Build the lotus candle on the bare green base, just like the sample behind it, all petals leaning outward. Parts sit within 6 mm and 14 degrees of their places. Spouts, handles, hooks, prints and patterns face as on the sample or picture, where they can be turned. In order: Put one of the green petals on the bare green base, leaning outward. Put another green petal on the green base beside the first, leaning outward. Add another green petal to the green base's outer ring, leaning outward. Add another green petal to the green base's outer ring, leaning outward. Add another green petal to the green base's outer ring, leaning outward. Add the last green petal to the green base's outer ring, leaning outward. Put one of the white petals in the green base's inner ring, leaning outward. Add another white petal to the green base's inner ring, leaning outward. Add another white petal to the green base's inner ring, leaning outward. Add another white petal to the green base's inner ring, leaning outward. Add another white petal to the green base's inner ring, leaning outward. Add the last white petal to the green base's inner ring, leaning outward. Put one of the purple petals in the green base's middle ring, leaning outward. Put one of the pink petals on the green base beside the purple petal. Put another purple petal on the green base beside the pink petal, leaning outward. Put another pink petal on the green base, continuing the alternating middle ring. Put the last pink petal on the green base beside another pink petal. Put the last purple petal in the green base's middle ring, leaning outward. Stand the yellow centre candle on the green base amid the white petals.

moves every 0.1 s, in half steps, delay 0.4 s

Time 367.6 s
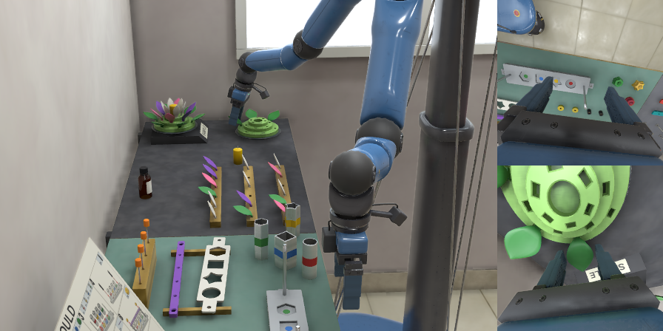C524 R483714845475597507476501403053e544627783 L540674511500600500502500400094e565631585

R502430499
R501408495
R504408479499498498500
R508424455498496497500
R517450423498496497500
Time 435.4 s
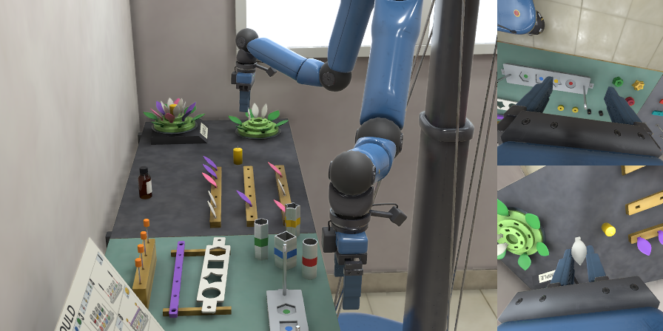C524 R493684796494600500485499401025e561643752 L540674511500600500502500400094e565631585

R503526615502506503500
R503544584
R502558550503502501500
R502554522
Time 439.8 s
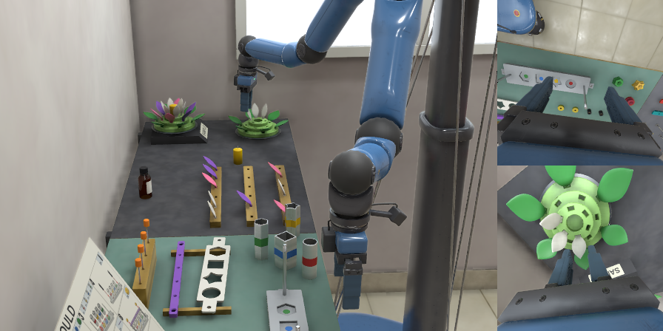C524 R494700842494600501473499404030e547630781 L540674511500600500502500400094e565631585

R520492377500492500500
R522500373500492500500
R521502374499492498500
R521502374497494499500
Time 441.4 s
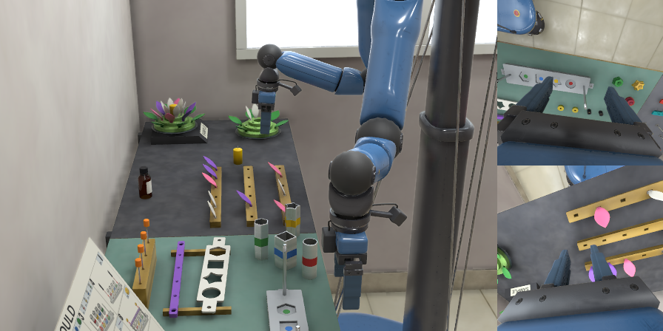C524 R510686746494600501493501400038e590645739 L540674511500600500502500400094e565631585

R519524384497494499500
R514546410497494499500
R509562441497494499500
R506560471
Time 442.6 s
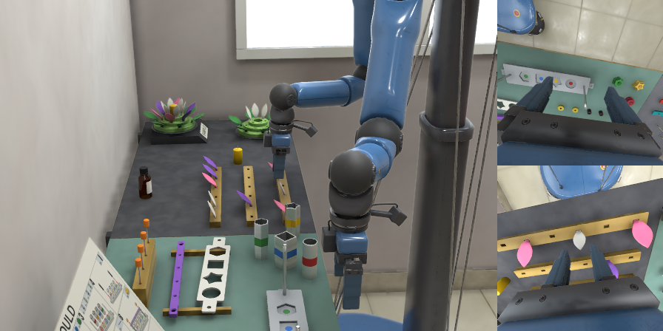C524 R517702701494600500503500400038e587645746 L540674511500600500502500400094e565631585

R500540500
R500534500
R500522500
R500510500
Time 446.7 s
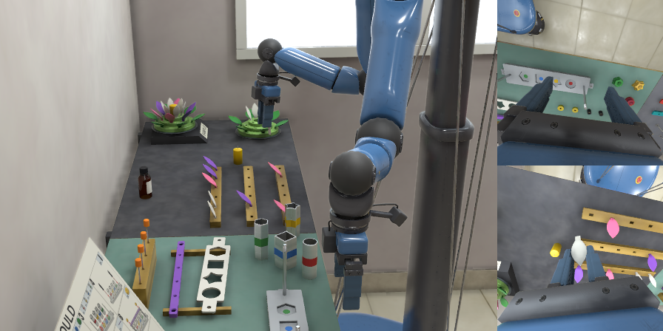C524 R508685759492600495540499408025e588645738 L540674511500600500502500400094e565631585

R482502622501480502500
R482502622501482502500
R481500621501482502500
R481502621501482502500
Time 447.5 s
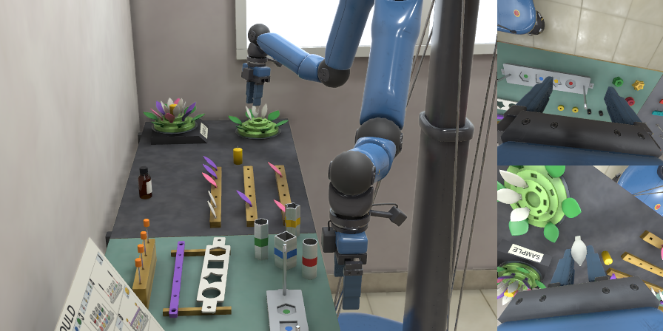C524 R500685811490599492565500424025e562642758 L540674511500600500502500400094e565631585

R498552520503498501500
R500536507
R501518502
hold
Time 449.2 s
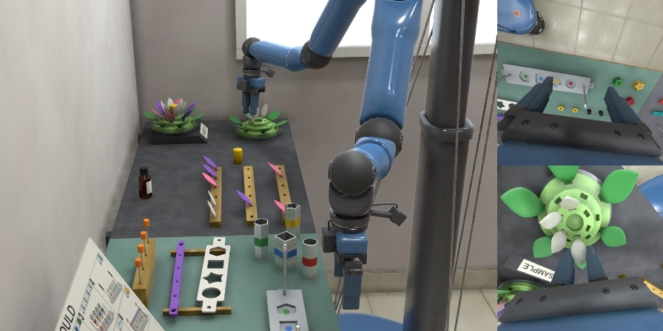C524 R497702832494599488575497434024e550633777 L540674511500600500502500400094e565631585

R502532503500502500496
R503526505500502500508
hold
R504522507499500498500
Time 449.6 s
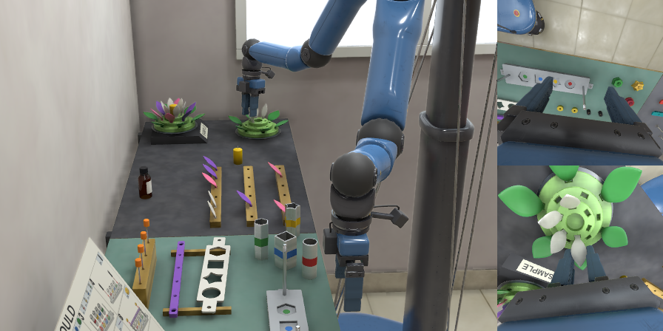C524 R497703831493599489575497434025e550632777 L541675510500600500502500400094e565631585

hold
R504518507
hold
hold
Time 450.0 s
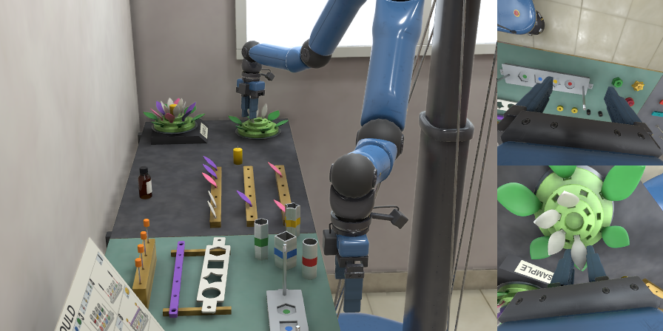C524 R497705831493599488575497434025e550633777 L540675510500600500502500400094e565631585

hold
hold
R501506502499500498500
R500502500495502496510
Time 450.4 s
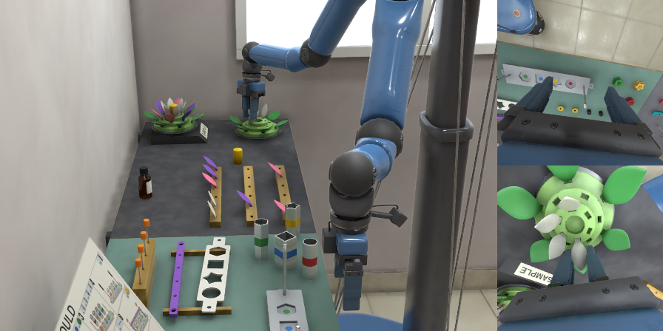C524 R497706832494599488575497434025e550632778 L540674511500600500502500400094e565631585

R500500500495502496505
hold
hold
R500498500503500501500
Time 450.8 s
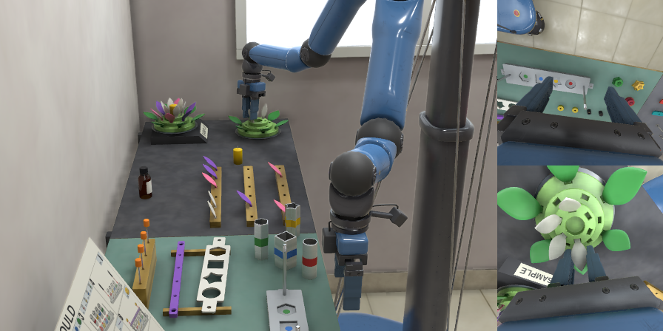C524 R497706832494599488575496434025e549632778 L540674511500600500502500400094e565631585

R500496500505502501500
R500494500509504499500
R498490501512504500500
R499490498510504501500
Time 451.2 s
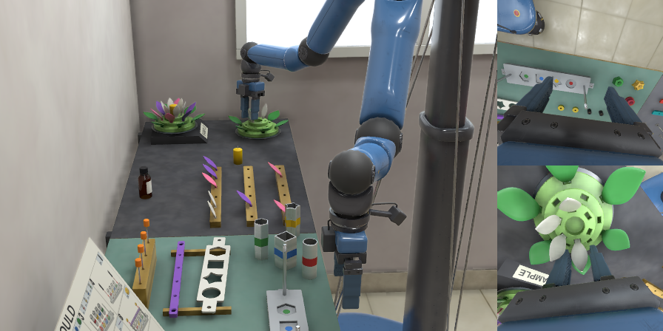C524 R497706832496599486574493434034e548631779 L540674511500600500502500400094e565631585

hold
R500500500502502499500
hold
R500500500500500500497
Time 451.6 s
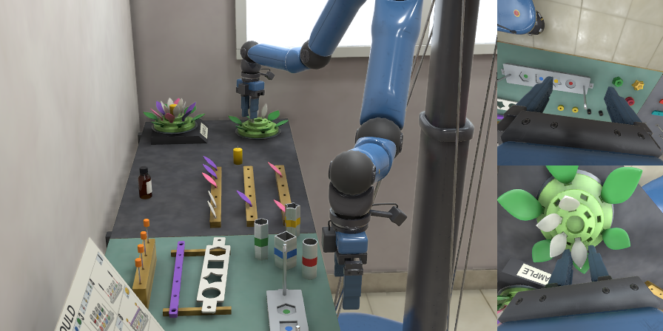C524 R497705832496600492573498432030e550633776 L540674511500600500502500400094e565631585

R500500500500500500496
hold
hold
R500498500500500500497
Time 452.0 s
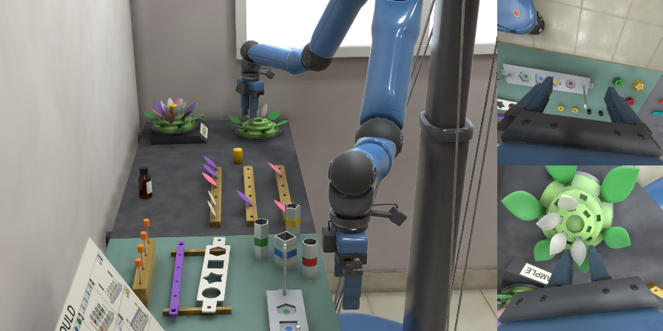C524 R497704832496600495572500430030e551634774 L540674511500600500502500400094e565631585

hold
R501498502498500504500
R501498502493500509500
R502496503490500511500
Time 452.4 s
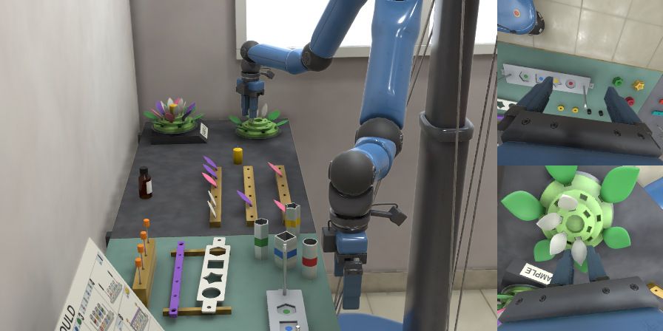C524 R497704832496600495572500430026e551634774 L540674511500600500502500400094e565631585

R502496503488500512500
R502498503491500508500
R501502502
R499504498505500497500
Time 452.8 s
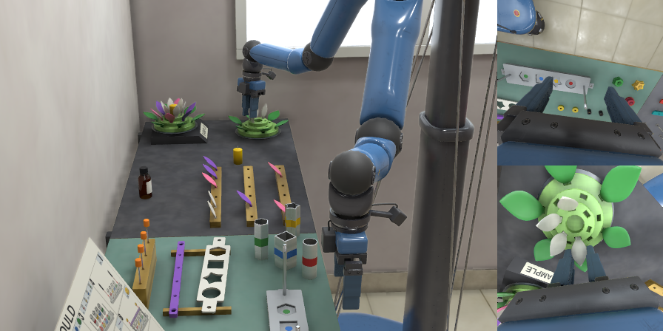C524 R497704832492599491572500430025e551634775 L540674511500600500502500400094e565631585

R495506496515500486500
R494508494523500480500
R494508494523500477500
R495506496512500488500
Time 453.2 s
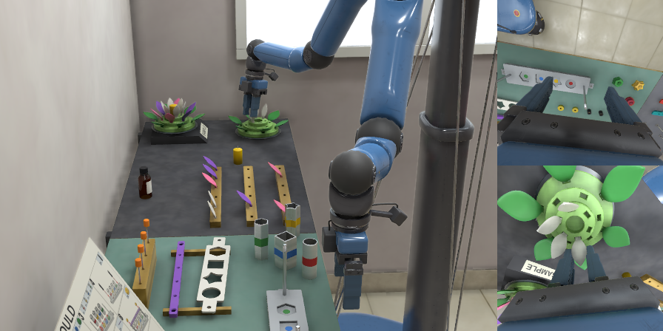C524 R497704832488598486572499430025e552633777 L540674511500600500502500400094e565631585

R500502500492500507500
R502498503481500518500
R506498506477500523500
hold
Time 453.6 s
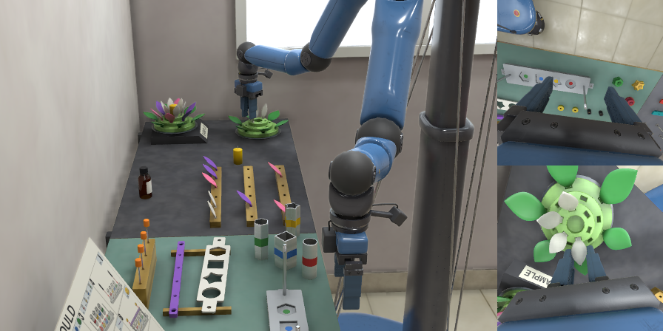C524 R497705831502600501572500431025e549634773 L540674511500600500502500400094e565631585

R500502500506500494500
R494506494519500482500
R493508492524500479500
hold
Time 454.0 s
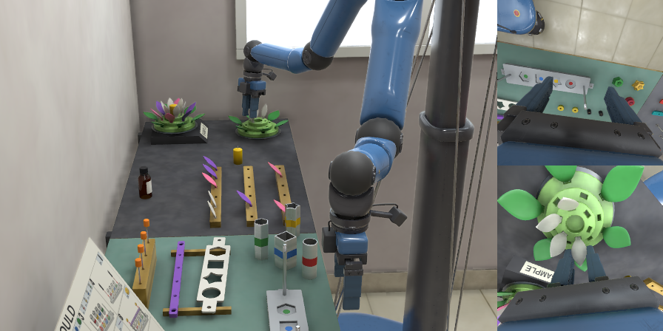C524 R497704832489599489572500431025e551634776 L540674511500600500502500400094e565631585

R499502498492500507500
R502498503479500519500
R506498506477500523500
R503498505485500514500
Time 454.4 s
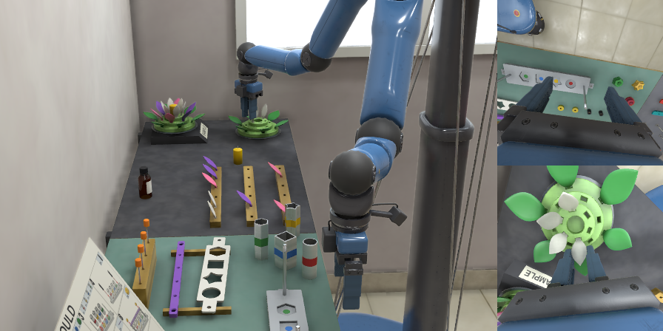C524 R497705832502600502572500431025e550635773 L540674511500600500502500400094e565631585

R500502500502500496500
R495504496516500484500
R494506494521500481500
hold
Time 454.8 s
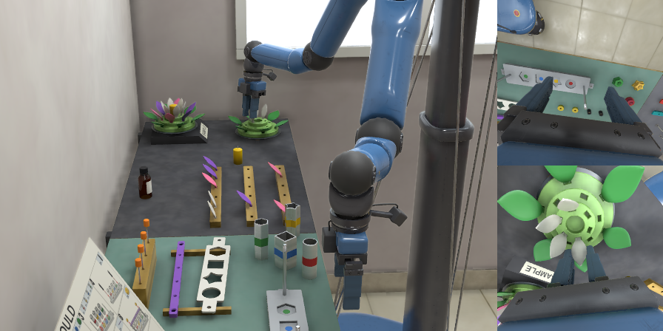C524 R497704832489599489572500431025e551634775 L540674511500600500502500400094e565631585

R500500500494500506500
R502498503482500517500
R505498504479500519500
R502500503488500512500
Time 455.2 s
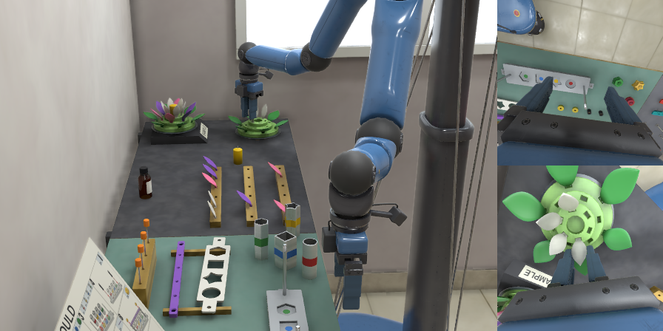C524 R497705832500600500572500431025e550634773 L540674511500600500502500400094e565631585

R500502500503500498500
R496504498515500486500
R495506496519500482500
hold
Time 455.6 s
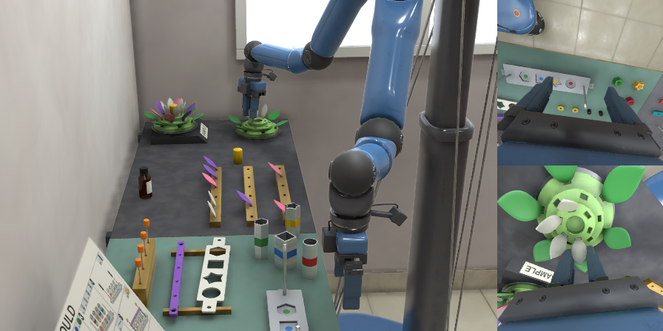C524 R497705832490599488572500431025e551634776 L540674511500600500502500400094e565631585

R500500500494500506500
R502498503483500515500
R505498504481500518500
hold
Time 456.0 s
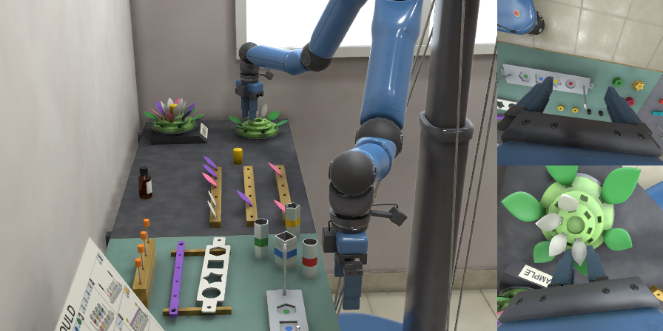C524 R497705832499600499572500431025e550634774 L540674511500600500502500400094e565631585

R500502500504500495500
R495504496513500487500
R495504496517500485500
hold
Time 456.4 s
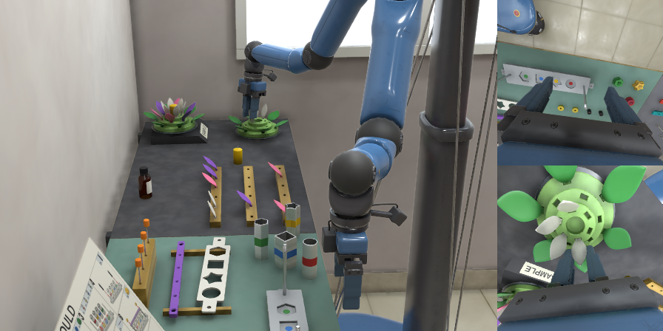C524 R497705832489599488572500431025e551634776 L540674511500600500502500400094e565631585

R500500500495500503500
R502498503485500514500
R505498504482500517500
hold
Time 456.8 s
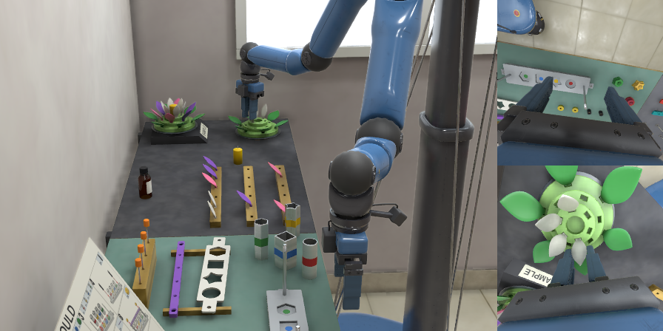C524 R497705832497600497572500431025e550634774 L540674511500600500502500400094e565631585

R500502500504500495500
R496504498513502487500
R495504496517500485500
hold
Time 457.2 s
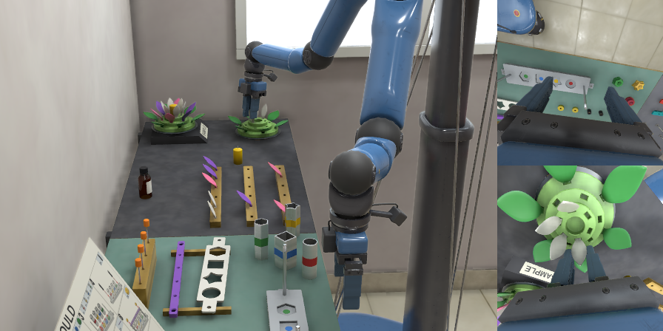C524 R497705832488599488572500431025e551634776 L540674511500600500502500400094e565631585

R501500502495500503500
R502500503485500514500
R505498504484500516500
R502500503
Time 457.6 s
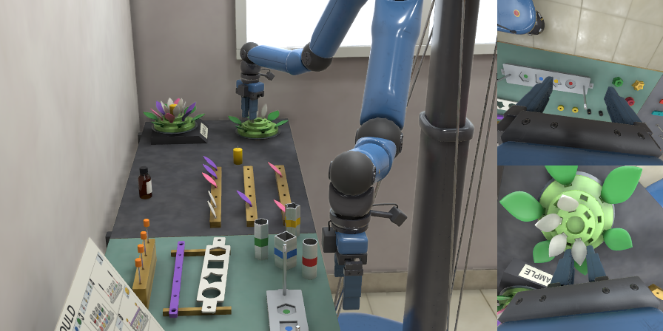C524 R497705832497600497572500431025e550634774 L540674511500600500502500400094e565631585

R500502500502500496500
R496504498512500488500
R495506496515500486500
hold
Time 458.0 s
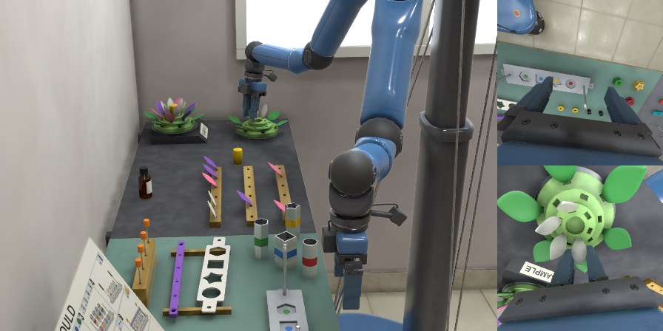C524 R497705832488599488572500431025e552634776 L540674511500600500502500400094e565631585

R501502502497500502500
R501500502491500508500
hold
R501502502
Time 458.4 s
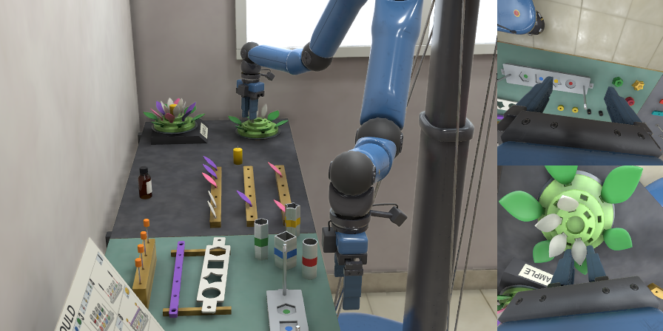C524 R497705832496600496572500431025e550634774 L540674511500600500502500400094e565631585

hold
hold
R501502502494500506500
R502500503490500511500
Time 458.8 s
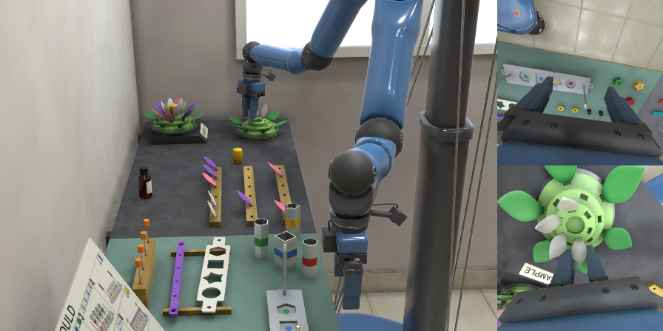C524 R497705832493599492572500431025e551634775 L540674511500600500502500400094e565631585

R501502502498500504500
R500504500508500493500
R496506498513500487500
R496506498513500487500
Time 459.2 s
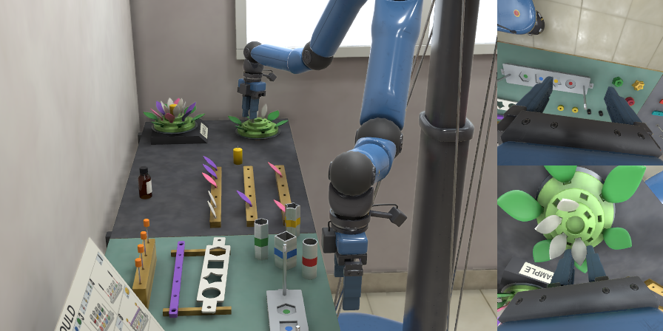C524 R497705832490599489572500431025e551634776 L540674511500600500502500400094e565631585

R499504498502500496500
R502502503491500508500
R505502504485500514500
R505502504487500513500
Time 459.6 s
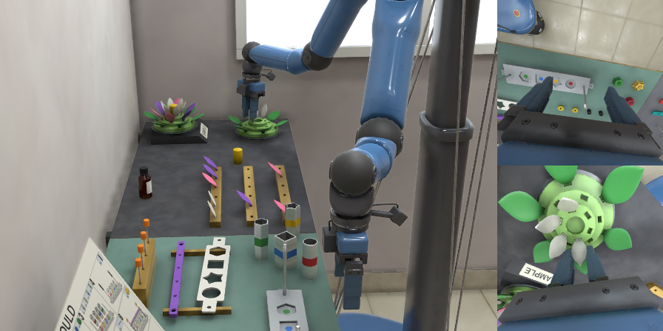C524 R497705832495600494572500431025e551634775 L540674511500600500502500400094e565631585

R501504502497500502500
R499506498509500492500
R496508498513500487500
R496508498513500487500
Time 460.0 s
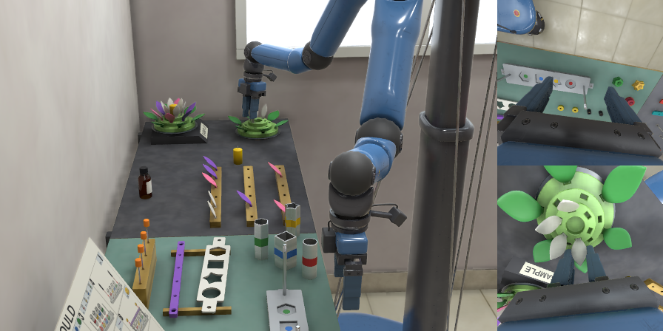C524 R497705832489599488572500431025e551634776 L540674511500600500502500400094e565631585

hold
hold
hold
R500504500500502500500
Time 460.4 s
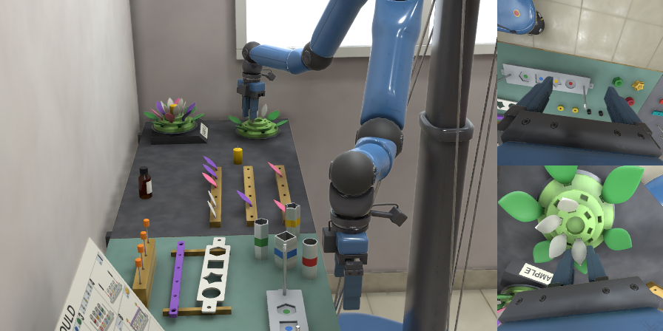C524 R497705832495600494572500431025e551634775 L540674511500600500502500400094e565631585

R499502498500502500505
hold
hold
hold
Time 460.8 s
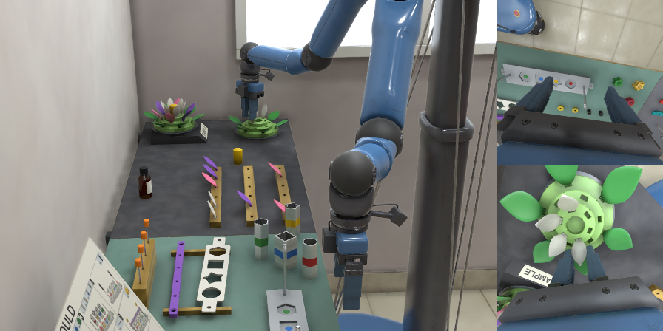C524 R497705832496600496572500431025e550634774 L540674511500600500502500400094e565631585

hold
hold
hold
hold
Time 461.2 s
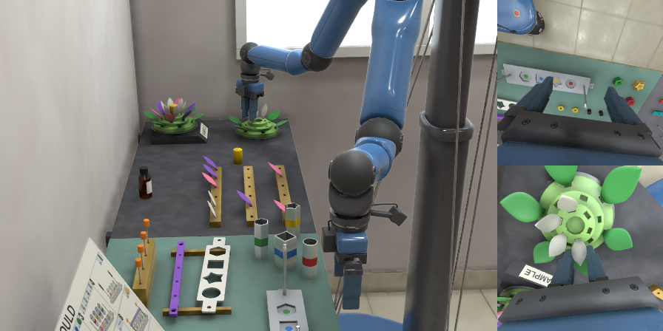C524 R497706832496600496572500430029e550634774 L540674511500600500502500400094e565631585

hold
hold
R501498502
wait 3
R502482499
R501462497501502502508
R498440492
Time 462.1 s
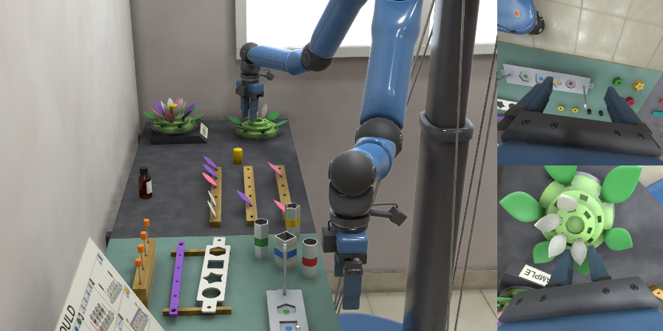C524 R497706832496600496572500430030e550634774 L540674511500600500502500400094e565631585

R496426481502504499500
R491434450501508497500
R484454419501512497500
R480476396501516497500
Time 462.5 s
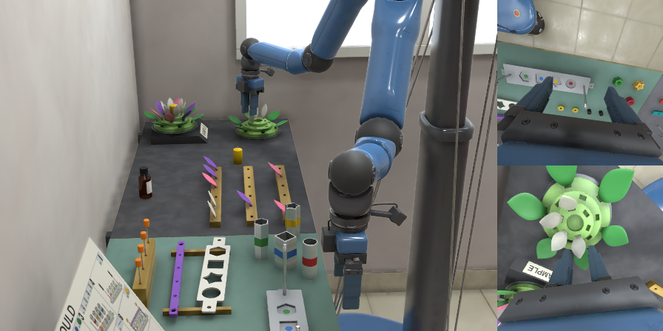C524 R497700831496600497571501430030e551635773 L540674511500600500502500400094e565631585

R478492385499518498500
R477498379499518498500
R477500379501516497500
R477502379501516497500
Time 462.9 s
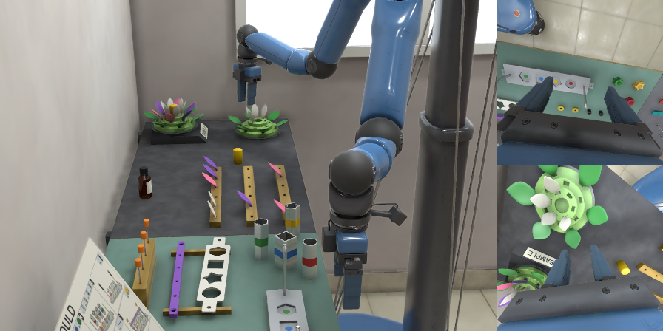C524 R494687818497600499566501425038e553638766 L540674511500600500502500400094e565631585

R477502379499518498500
R478502381499518498500
R477502379499516498500
R477502379499516498500
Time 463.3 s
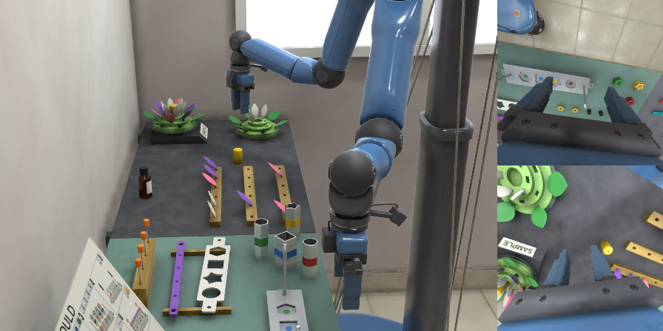C524 R489686792498600500556501417038e558642754 L540674511500600500502500400094e565631585

R475500380499516498500
R475500380499516498500
R477500379499518498500
R477502379499518498500
